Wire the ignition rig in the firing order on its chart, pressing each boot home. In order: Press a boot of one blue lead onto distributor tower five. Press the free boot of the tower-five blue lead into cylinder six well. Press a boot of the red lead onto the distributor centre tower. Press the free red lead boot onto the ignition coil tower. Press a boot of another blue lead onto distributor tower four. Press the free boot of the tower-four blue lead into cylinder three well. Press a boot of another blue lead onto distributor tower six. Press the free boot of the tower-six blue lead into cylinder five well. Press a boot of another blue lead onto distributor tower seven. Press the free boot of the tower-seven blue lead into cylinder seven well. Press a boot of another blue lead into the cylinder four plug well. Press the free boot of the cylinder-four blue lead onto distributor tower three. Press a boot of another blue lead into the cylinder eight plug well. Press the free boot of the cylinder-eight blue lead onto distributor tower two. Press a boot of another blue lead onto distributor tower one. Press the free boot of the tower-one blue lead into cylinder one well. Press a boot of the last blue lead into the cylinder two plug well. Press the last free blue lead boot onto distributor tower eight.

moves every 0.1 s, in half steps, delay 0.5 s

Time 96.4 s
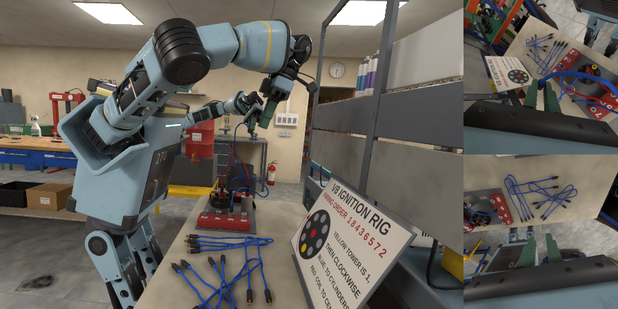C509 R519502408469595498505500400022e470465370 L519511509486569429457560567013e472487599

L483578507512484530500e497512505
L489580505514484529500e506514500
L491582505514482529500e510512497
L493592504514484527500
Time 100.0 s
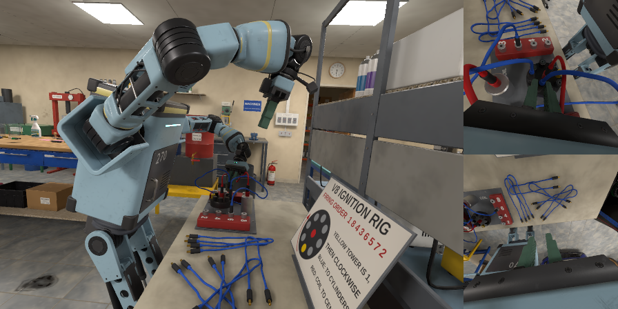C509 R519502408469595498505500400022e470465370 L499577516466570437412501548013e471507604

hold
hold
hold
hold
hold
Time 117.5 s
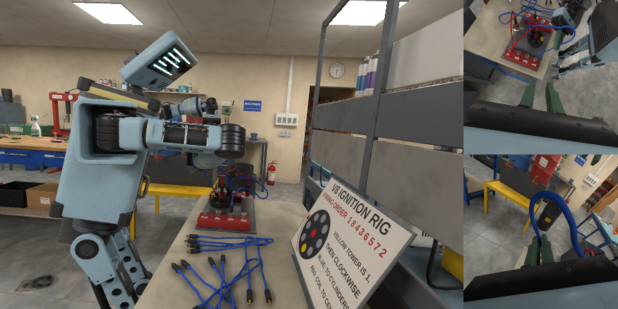C509 R460559540497534594576440524005e498514425 L471523586504582443400500492021e393493619

R493456504508494512500
R491456505505496509500
R492472502
R496490501
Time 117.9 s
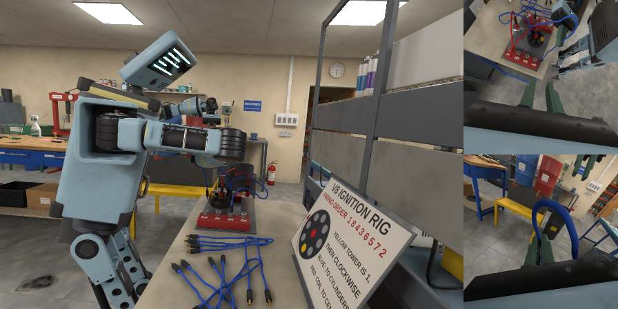C509 R458552541487526596581448525005e498517420 L471523586504582443400500492021e393493619

hold
hold
hold
hold
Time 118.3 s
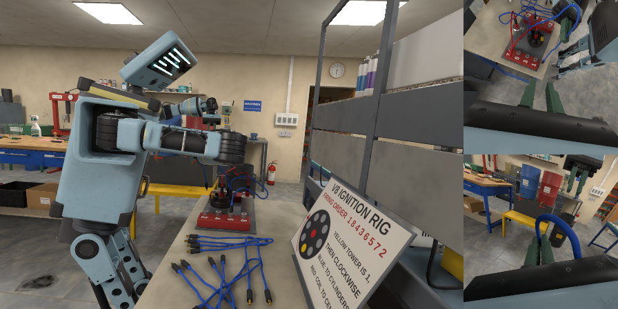C509 R457542541480519596585455527005e498518418 L471523586504582443400500492021e393493619

hold
hold
hold
hold
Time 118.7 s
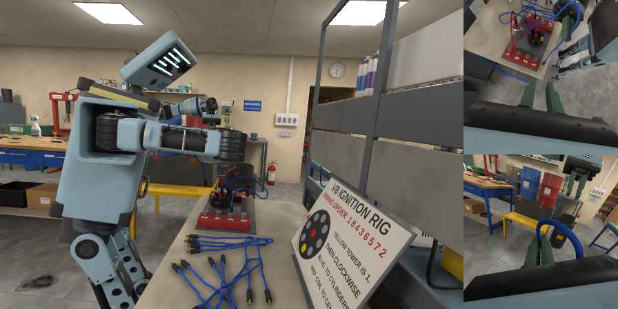C509 R456541541479519596585455527005e498517419 L471523586504582443400500492021e393493619

hold
hold
hold
hold
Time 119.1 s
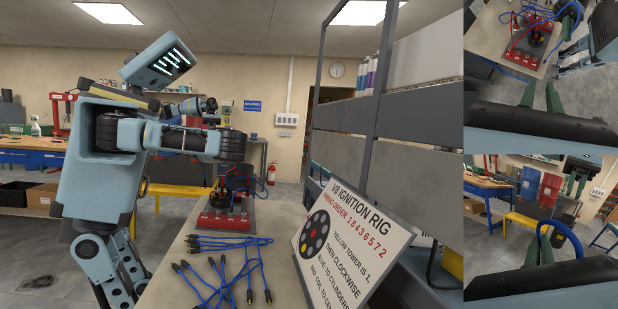C509 R456541541479519596585455527005e498517419 L471523586504582443400500492021e393493619

hold
hold
hold
hold
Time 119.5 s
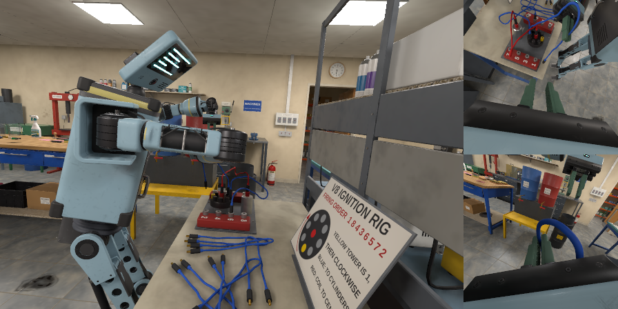C509 R456541542479519596585455527005e498517419 L471523586504582443400500492021e393493619

hold
hold
hold
hold
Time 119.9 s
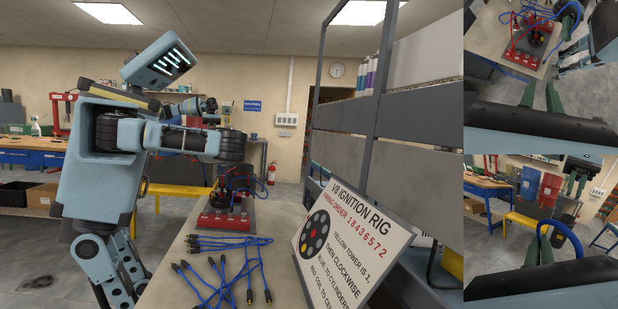C509 R456541542479519596585455527005e498517419 L471523586504582443400500492021e393493619

hold
hold
hold
hold
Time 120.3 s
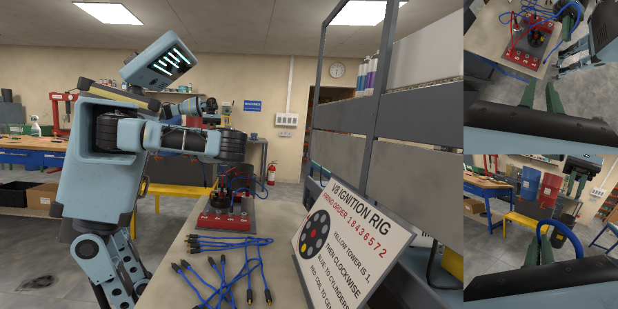C509 R456541542479519596585455527005e498517419 L471523586504582443400500492021e393493619

hold
hold
hold
hold
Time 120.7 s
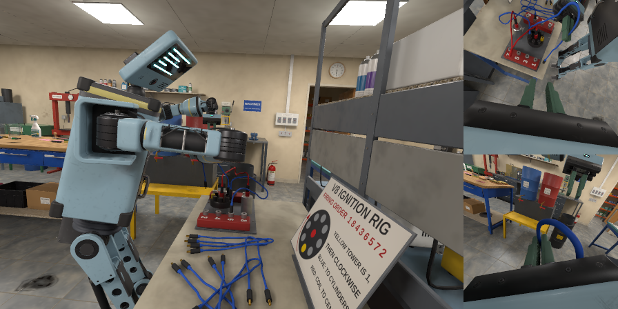C509 R456541541479519596585455527005e498517419 L471523586504582443400500492021e393493619

hold
hold
hold
hold
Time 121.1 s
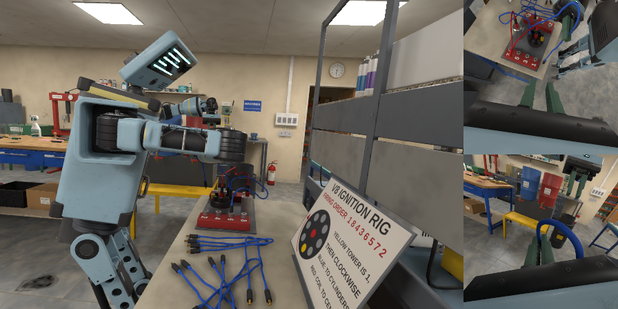C509 R456541541479519596585455527005e498517419 L471523586504582443400500492021e393493619

L499526490499502498503
L499554482497504497507
L499578473495508495500
L500590469493512491506
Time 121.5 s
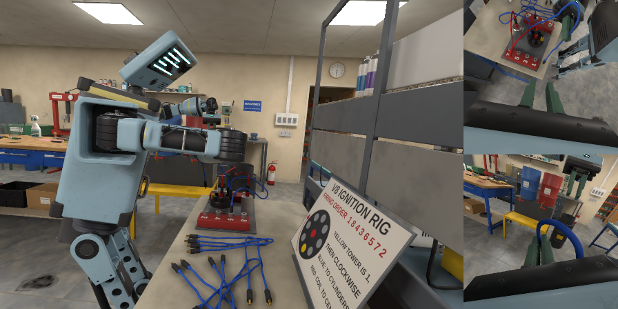C509 R456541541479519596585455527005e498517419 L471523586504582443400500492021e393493619

L499596467493514490500
L497596466491514490505
L496594464492512492500e511522501
L498590461492510494500e516516500
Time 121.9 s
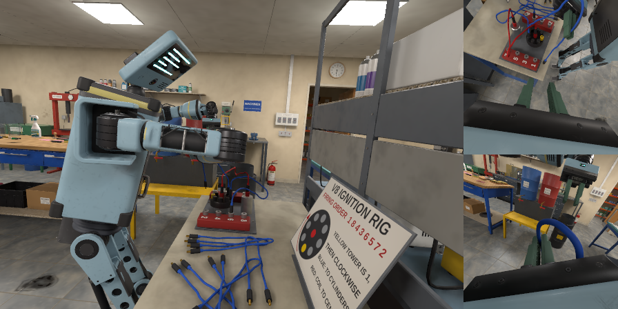C509 R456541541479519596585455527005e498517419 L471533582504581441400502495028e392497619

L500580461495508495500
L498568461
L495558460
L495554460
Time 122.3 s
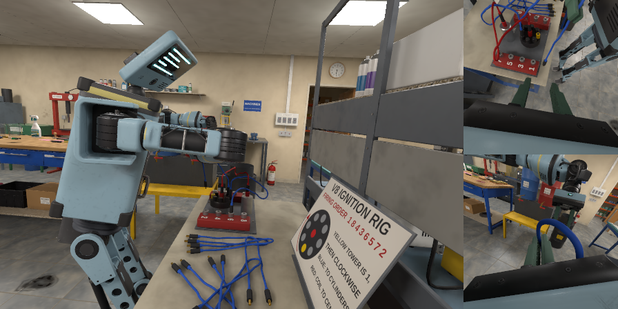C509 R456541541479519596585455527005e498517419 L470552576503577436400508505039e392502620

L497552457
L498548457
L497542459
L497536468
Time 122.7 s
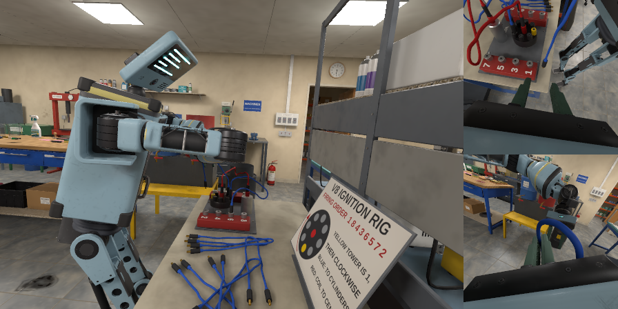C509 R456541542479519596585455527005e498517419 L470569567502575433401511509039e396505620

L497522480
hold
hold
hold
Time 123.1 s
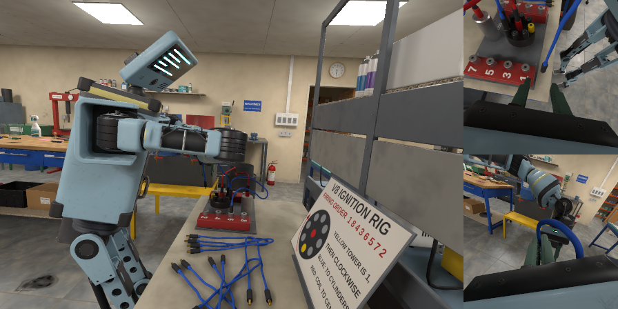C509 R456541542479519596585455527005e498517419 L469580557502575433401511509039e401508619

L499508482501500504489
L498516461502500506500
L499514459
L500506469501500502500e521494492
